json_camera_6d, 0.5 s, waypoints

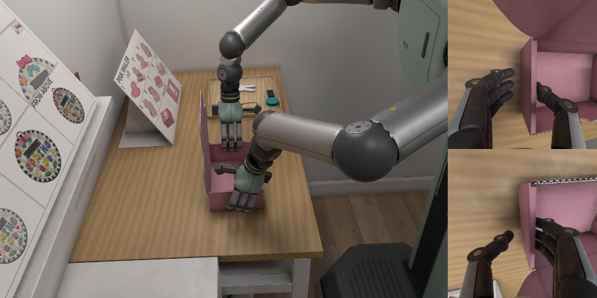R 23 -17 1400, 2 91 42, 3 41 -91, 30, tips 0 -24 145, 23 23 146, 0 23 146, -23 23 147. L 34 135 1199, -28 62 73, 4 -76 65, 30, tips 0 25 145, 23 -23 146, 0 -23 147, -23 -23 147. Base. Camera 890, -6 -80 -60
{"right": {"position": [0.023, -0.017, 1.400], "rotation": [0.999, -0.036, 0.021, 0.034, 0.415, -0.909], "gripper": 0.030, "thumb": [0.000, -0.024, 0.145], "index": [0.023, 0.023, 0.146], "middle": [0.000, 0.023, 0.146], "ring": [-0.023, 0.023, 0.147]}, "left": {"position": [0.034, 0.135, 1.199], "rotation": [-0.958, -0.212, -0.193, 0.036, -0.757, 0.653], "gripper": 0.030, "thumb": [0.000, 0.025, 0.145], "index": [0.023, -0.023, 0.146], "middle": [0.000, -0.023, 0.147], "ring": [-0.023, -0.023, 0.147]}, "base": [0.000, 0.000, 0.000]}

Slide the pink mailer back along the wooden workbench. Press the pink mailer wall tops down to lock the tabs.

{"right": {"position": [0.022, -0.019, 1.395], "rotation": [0.999, -0.036, 0.018, 0.032, 0.424, -0.905], "gripper": 0.026, "thumb": [0.000, -0.025, 0.145], "index": [0.023, 0.017, 0.145], "middle": [0.000, 0.018, 0.145], "ring": [-0.023, 0.020, 0.145]}, "left": {"position": [0.034, 0.130, 1.197], "rotation": [-0.958, -0.211, -0.192, 0.033, -0.750, 0.660], "gripper": 0.021, "thumb": [0.000, 0.016, 0.142], "index": [0.023, -0.023, 0.146], "middle": [0.000, -0.023, 0.147], "ring": [-0.023, -0.023, 0.147]}, "base": [0.000, 0.000, 0.000]}
